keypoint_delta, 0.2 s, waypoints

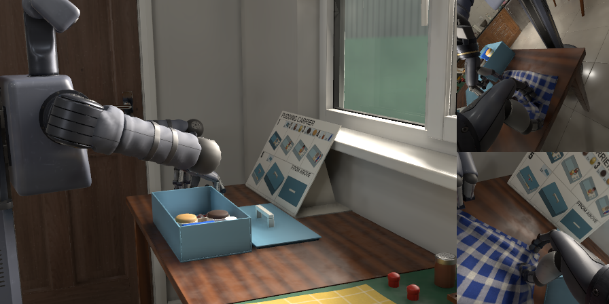R -82 488 1709, 0 100 0, 93 0 37, 46, tips 15 16 124, 23 77 125, 7 77 126, -10 40 66, -21 39 60. L -172 492 1894, 0 100 0, 23 0 97, 46, tips 15 -16 124, 23 -78 125, 7 -77 125, -10 -41 66, -21 -39 60. Base. Camera 508, -1 19 98, 100 3 0

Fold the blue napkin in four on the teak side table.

R499472503493500495509499504t500495500i500505500m500506500l500500500 L500478499501500509497500490t500506500i501495500m500494500r500500500l500500500 B500500500
